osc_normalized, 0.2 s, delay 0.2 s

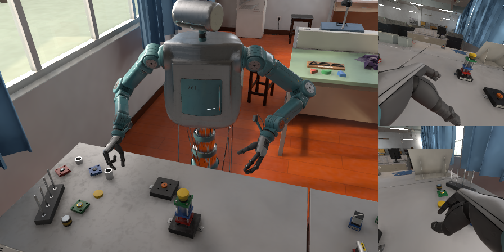R 434 -346 881, 49 46 -74, 70 -72 2, 13, tips 15 27 124, 15 67 125, 6 44 75. L 401 212 935, 20 -76 -62, -97 -26 0, 96, tips 15 12 123, 21 -106 124, 4 -106 125. Base. Camera 1407 166 1770, -82 -15 -55, -16 99 -4

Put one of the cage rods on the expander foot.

[0.029, -0.295, 0.001, -0.050, 0.040, -0.044, 0.73, 0.000, 0.000, 0.000, 0.000, 0.000, 0.000, 0.000, 0.000, 0.000, 0.000, 0.000, 0.000, 0.000, 0.000, 0.000, -1.00, 0.000, 0.000, 0.000, 0.000, 0.000, 0.000, 0.000, 0.000, 0.000, 0.000, 0.000, 0.000]
